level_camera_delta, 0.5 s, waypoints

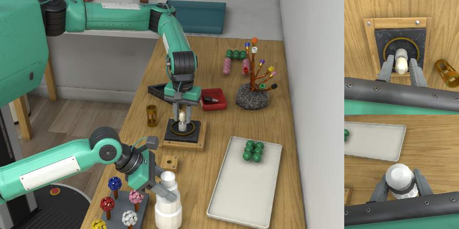R -15 787 780, 71 71 2, 4 0 -100, 48. L 23 847 1164, -1 100 0, -94 -1 35, 31. Camera 924, -1 58 81, 100 1 0

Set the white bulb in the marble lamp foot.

R499498500500500500490 L500500500501373500500
